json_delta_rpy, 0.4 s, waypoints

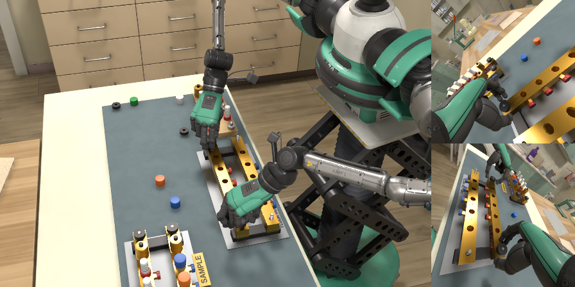R 402 -97 72, -1 -2 -100, 62 79 -2, 36, tips 15 21 124, 23 72 125, 7 72 125, -10 40 66, -21 39 59. L 438 200 72, -1 -1 -100, -98 20 1, 36, tips 15 -21 124, 24 -72 125, 6 -72 125, -10 -40 66, -21 -39 59. Base. Camera 746 889 945, -26 -72 -65, -94 34 0

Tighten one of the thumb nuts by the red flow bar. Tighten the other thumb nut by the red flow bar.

{"right": {"position": {"x": 0.7, "y": 0.0, "z": 0.4}, "rotation": {"roll": 0.4, "pitch": 0.1, "yaw": 23.9}, "thumb": {"thumb_x": 0.2, "thumb_y": -0.4, "thumb_z": 0.0}, "index": {"index_x": 1.0, "index_y": -0.5, "index_z": 0.0}, "middle": {"middle_x": 0.0, "middle_y": 0.1, "middle_z": 0.0}, "ring": {"ring_x": -0.1, "ring_y": -0.4, "ring_z": -0.4}, "little": {"little_x": 0.2, "little_y": 0.0, "little_z": 0.3}}, "left": {"position": {"x": 0.6, "y": 0.6, "z": 0.5}, "rotation": {"roll": -0.1, "pitch": -0.2, "yaw": 29.3}, "thumb": {"thumb_x": 0.4, "thumb_y": -0.2, "thumb_z": -0.1}, "index": {"index_x": 0.0, "index_y": -0.2, "index_z": 0.0}, "middle": {"middle_x": 0.0, "middle_y": 0.5, "middle_z": 0.0}, "ring": {"ring_x": -0.1, "ring_y": -0.4, "ring_z": -1.6}, "little": {"little_x": 0.2, "little_y": 0.1, "little_z": 0.0}}, "base": {"forward": -0.1, "left": -0.1, "turn_left": 0.0}}
